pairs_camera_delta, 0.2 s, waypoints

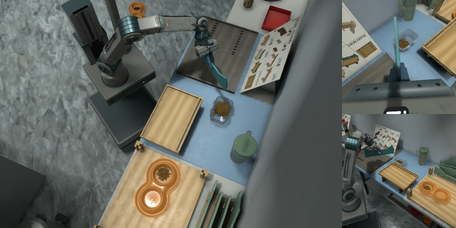R 213 -256 1528, 34 81 47, -87 46 -16, 7. Base. Camera 1502, -4 -39 -92

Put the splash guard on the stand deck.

position x=-23 y=+51 z=-22 rotation rx=+0.4 ry=+3.9 rz=+9.2 grip=-7 | base forward=+0 left=+0 turn_left=+0.0
